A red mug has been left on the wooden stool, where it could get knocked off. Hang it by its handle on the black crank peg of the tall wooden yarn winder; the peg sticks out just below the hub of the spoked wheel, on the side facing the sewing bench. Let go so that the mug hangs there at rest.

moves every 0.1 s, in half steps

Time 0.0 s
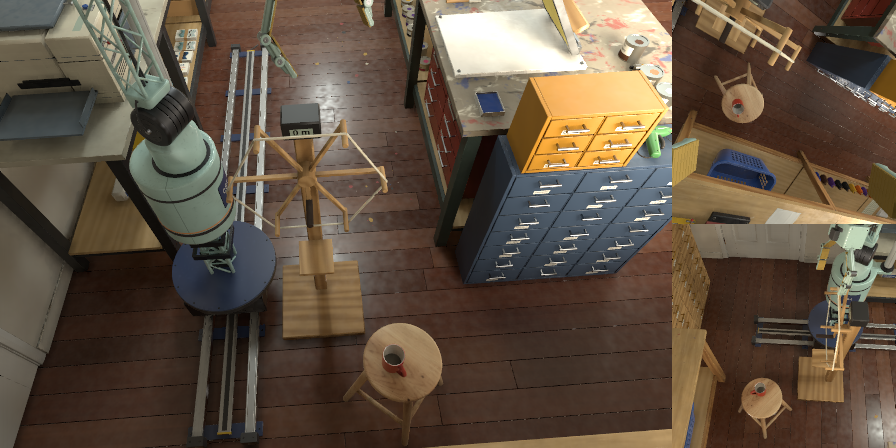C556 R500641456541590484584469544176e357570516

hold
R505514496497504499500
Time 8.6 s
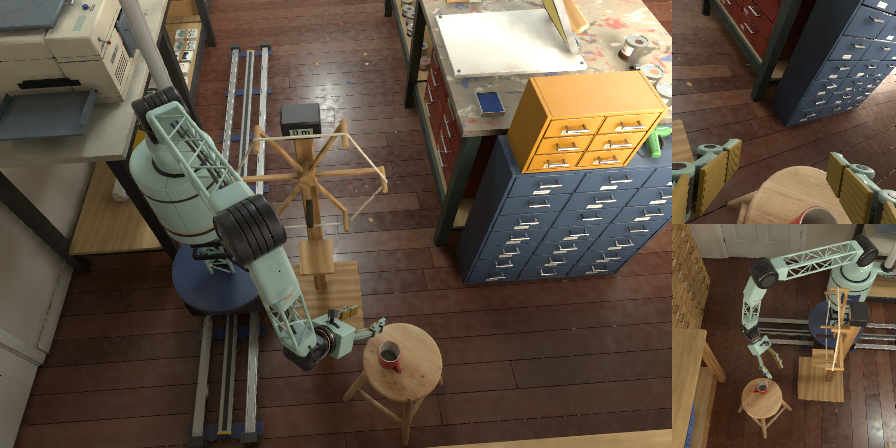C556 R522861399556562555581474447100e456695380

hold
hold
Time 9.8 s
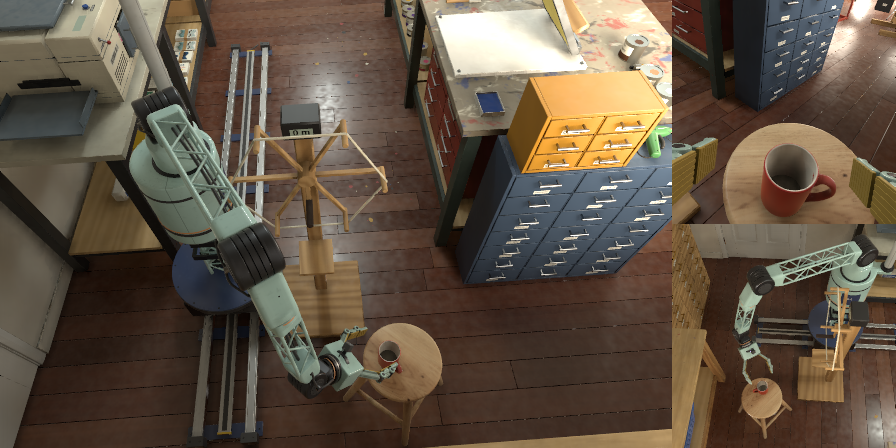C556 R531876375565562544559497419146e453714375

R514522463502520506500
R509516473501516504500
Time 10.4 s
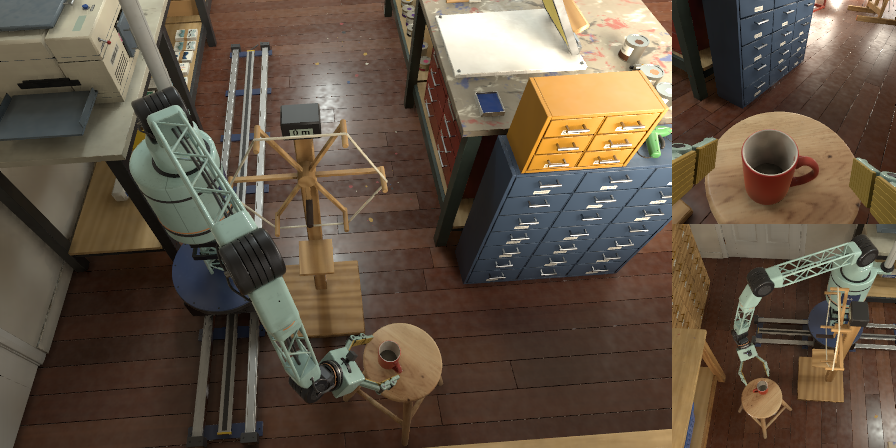C556 R534879370567563539550500413146e453717374

R508518505
R519536510
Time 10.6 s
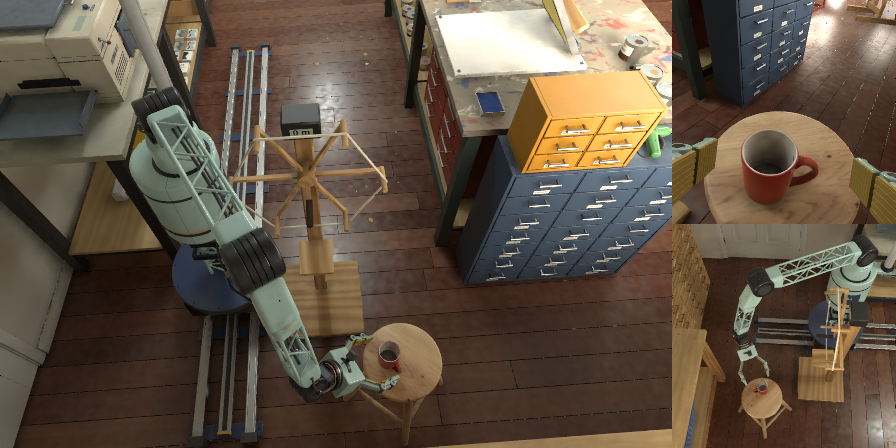C556 R534880370567563539550500413146e453718375

R530556516
R533562519500500500500
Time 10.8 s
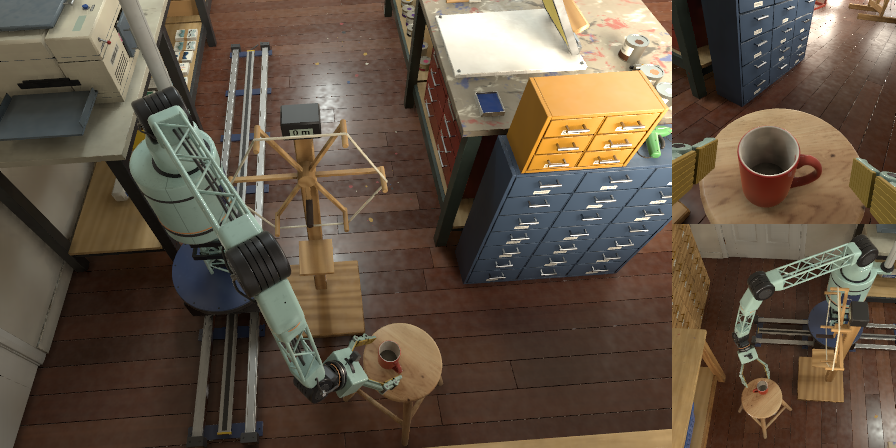C556 R537886371567563539550500414146e456724376

R533566519
R531562518499502498486
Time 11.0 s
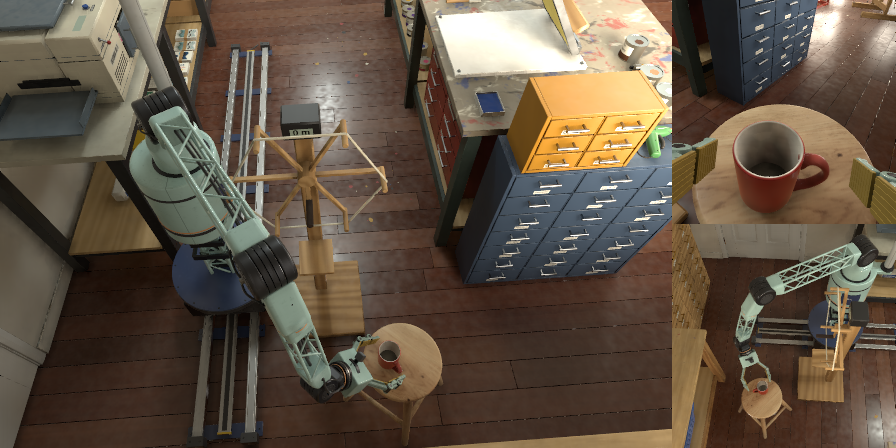C556 R541893374566563540551501414146e459731377

R525548514497502499500
R517534511
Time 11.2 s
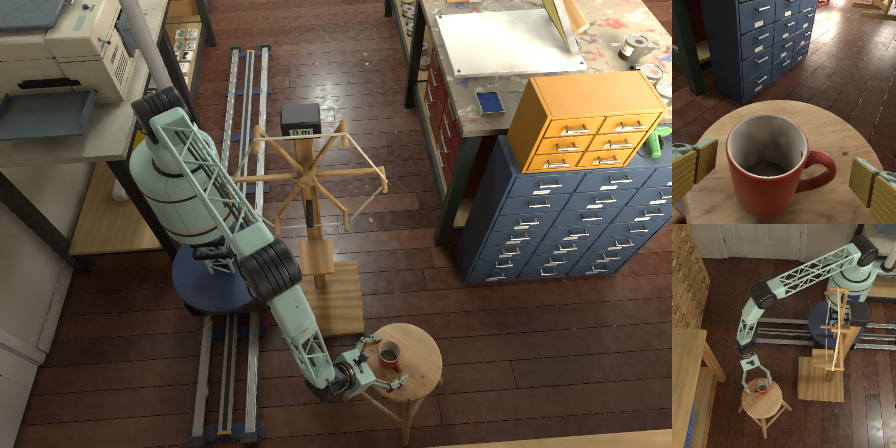C556 R543898375567563540551501414141e460737379

R508518505
hold
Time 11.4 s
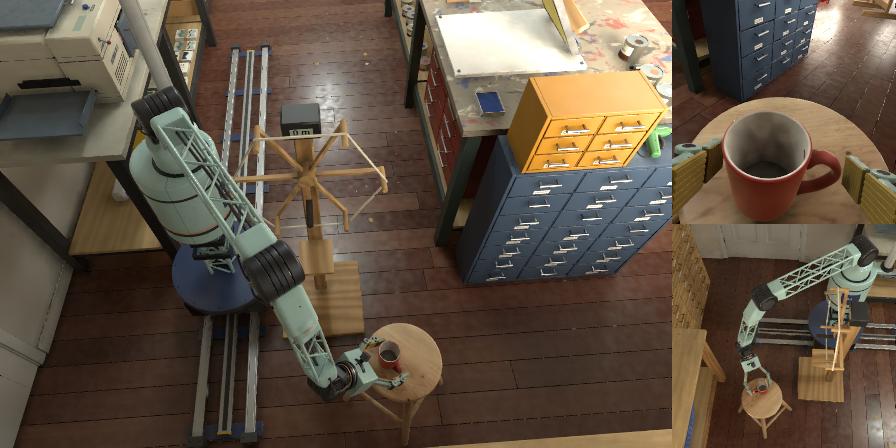C556 R544901376567563540551500414132e461739379

hold
R500498500500500500468
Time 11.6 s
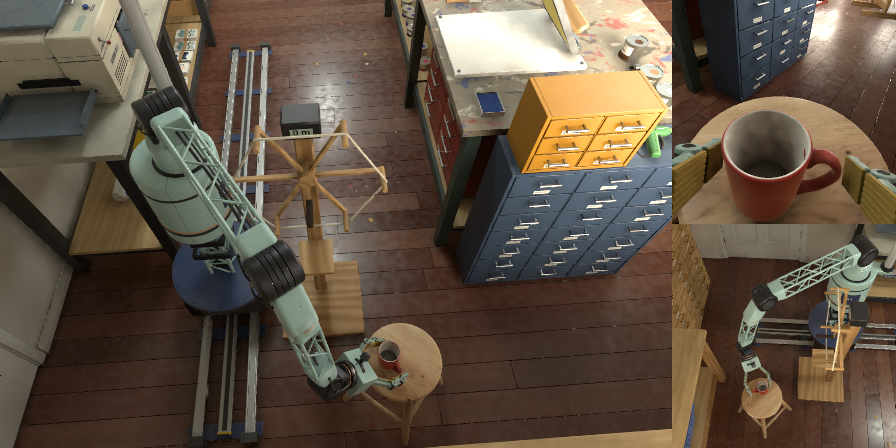C556 R544901376567563539551500414132e461739379

R500500500500500500500
hold
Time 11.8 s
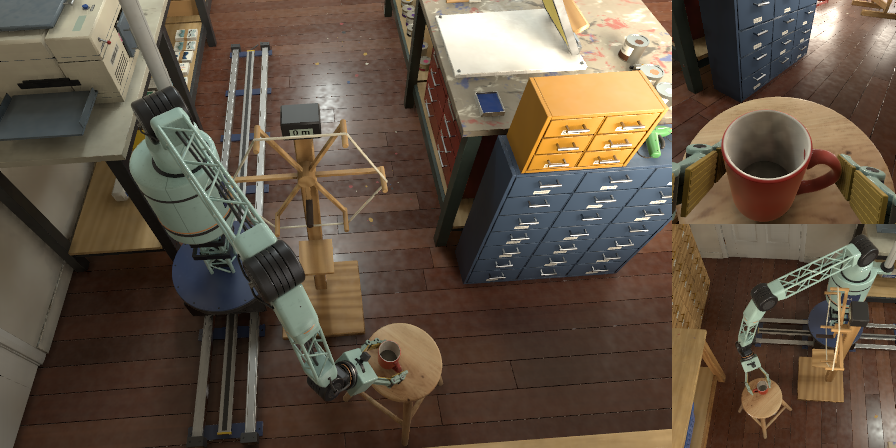C556 R545901376567563540551500414116e461739379

hold
hold
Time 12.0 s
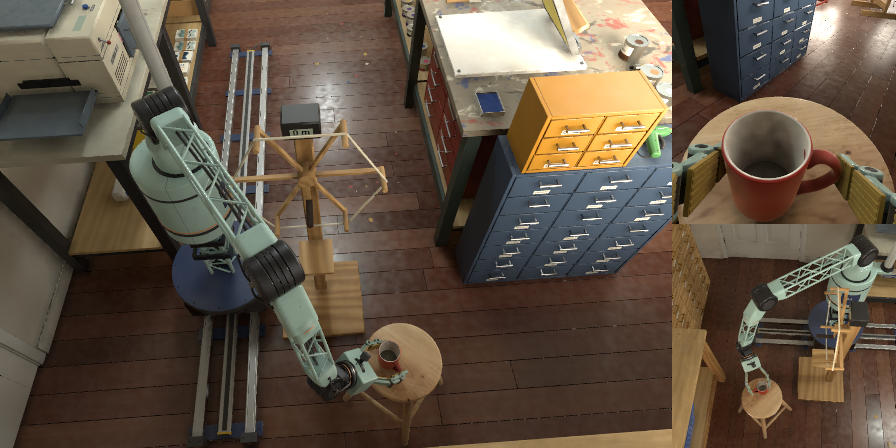C556 R544901376567563539551500414113e461739379

hold
R500486500
R500470500
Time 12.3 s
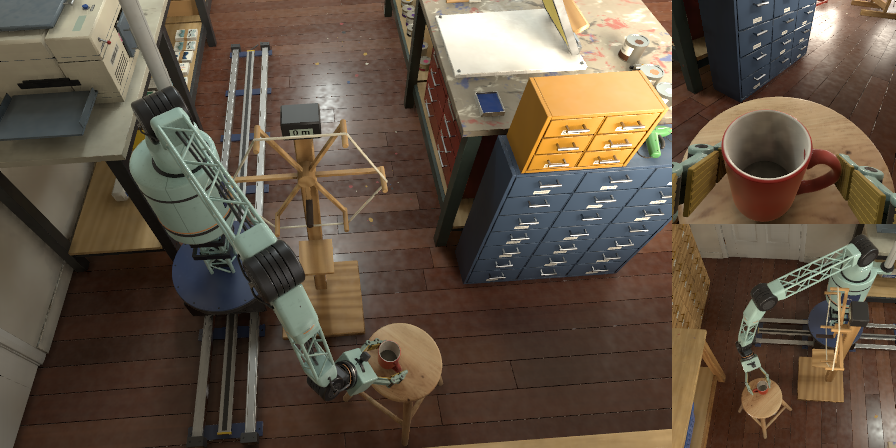C556 R544900376567563539551500414113e461738379

R498450501
R495446504
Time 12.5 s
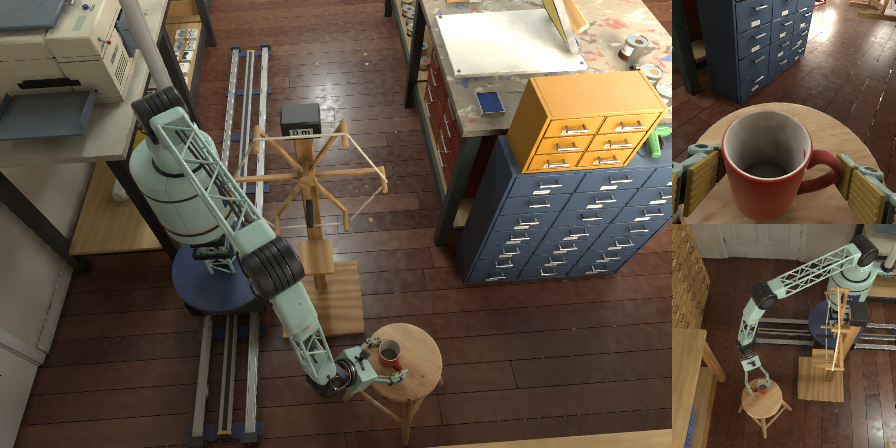C556 R544895376568563538550499413113e462733379

R497462503
R498484501
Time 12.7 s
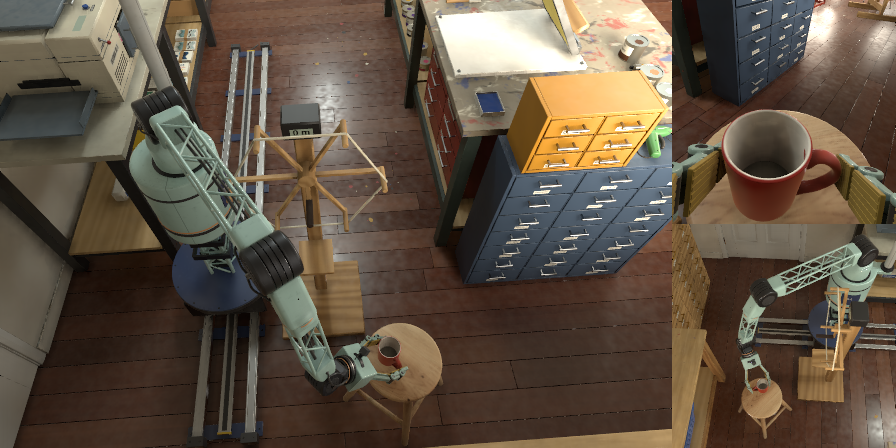C556 R544891376567563538550499413113e462727379

hold
hold
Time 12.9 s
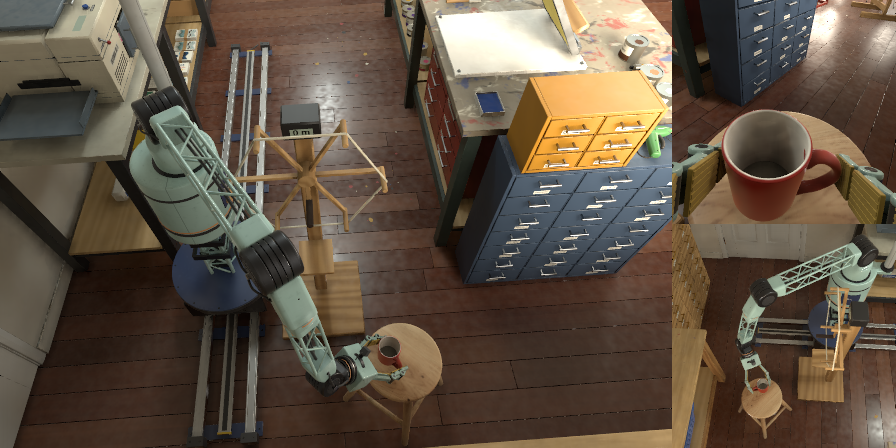C556 R544891376567563540551500414113e461728379

R491480510
R479460523500496500500
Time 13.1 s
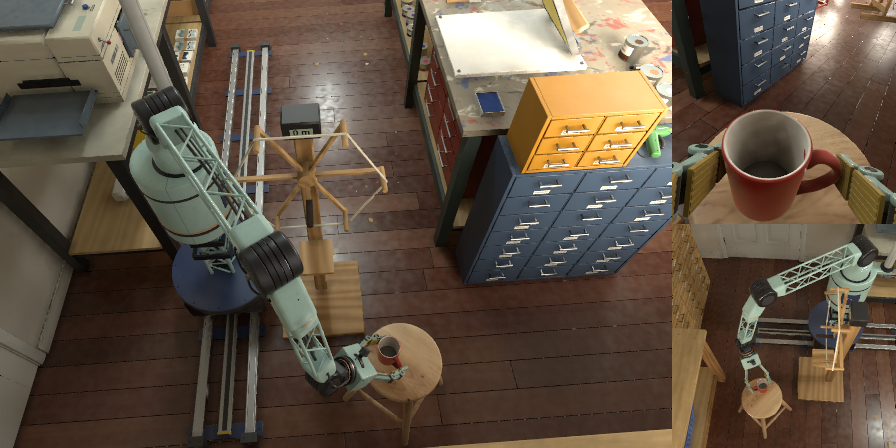C556 R544891376567563540551500414113e461727379

R462442536500488500500
R452436548503476501500
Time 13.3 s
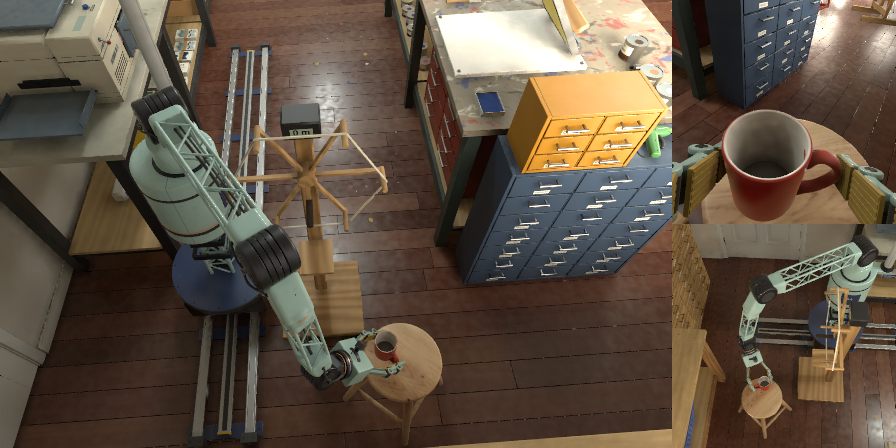C556 R540884380567563540553498415113e460719379

R443430558503466503500
R439428564503460501500
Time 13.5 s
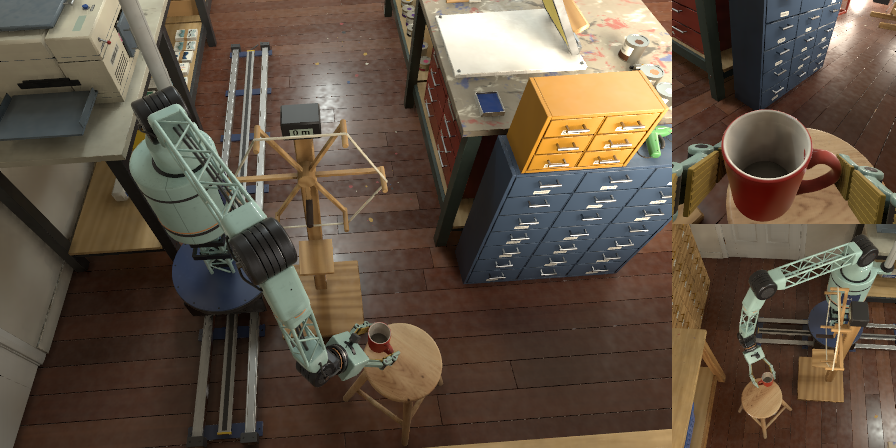C556 R534877386562563546561498420113e459712379

R436430567495458493500
R434430568488458485500
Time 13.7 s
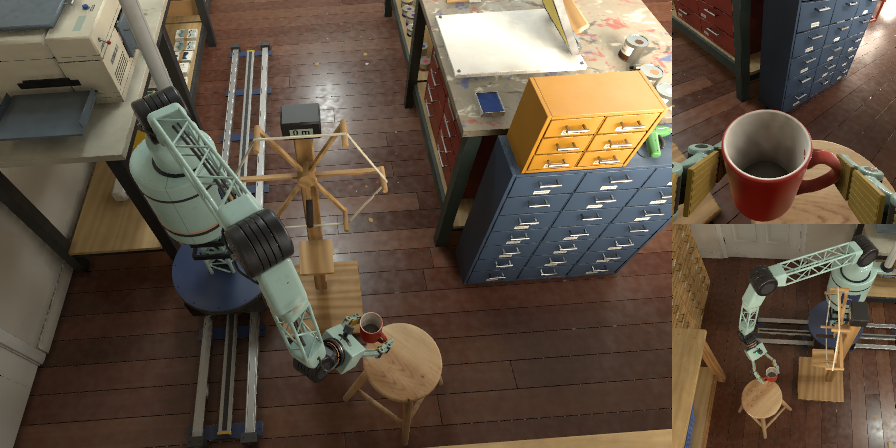C556 R527870393557563553571495430113e458704380

R432430569482460475500
R432434569479458467500
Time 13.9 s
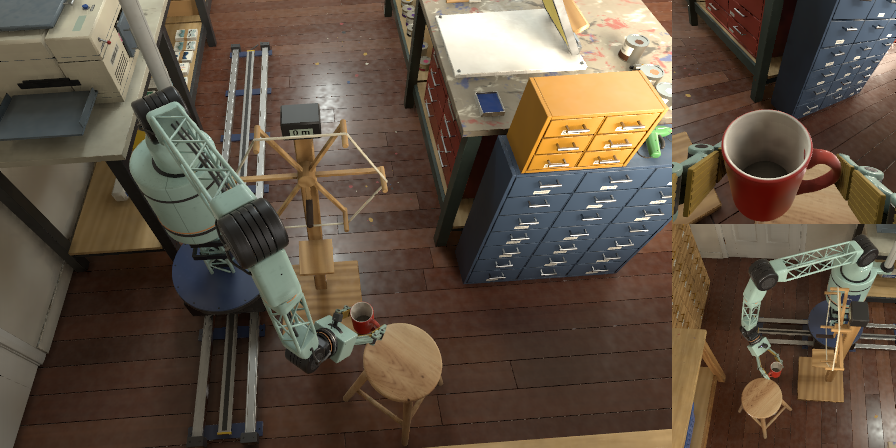C556 R520862400555563554578483440113e456695380

R433436571479458461500
R433434571482458460500
